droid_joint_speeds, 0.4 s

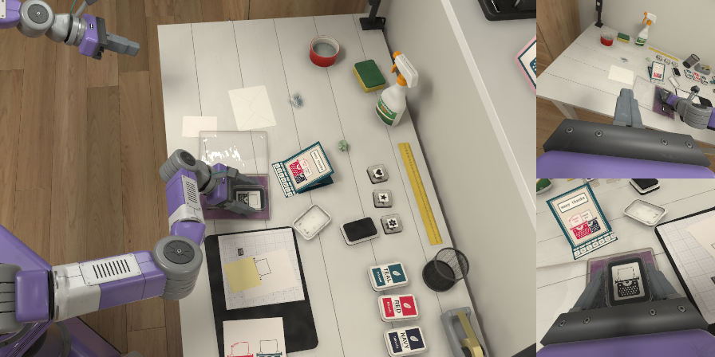R joints 43 94 57 82 25 -84 111, 600 -295 24, 47 -59 -66, -78 -62 0, 69. L joints 37 53 45 94 -4 8 125, 638 94 271, 61 -61 -51, -63 -76 15, 0. Torso joints 270. Camera 60 -633 1297, 42 23 -88, 59 -80 8

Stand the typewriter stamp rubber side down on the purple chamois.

[0.00, 0.00, -0.01, -0.01, -0.01, 0.00, 0.00, 0.13, 0.00, 0.00, 0.00, 0.00, 0.00, 0.00, 0.00, 1.00, 0.000]
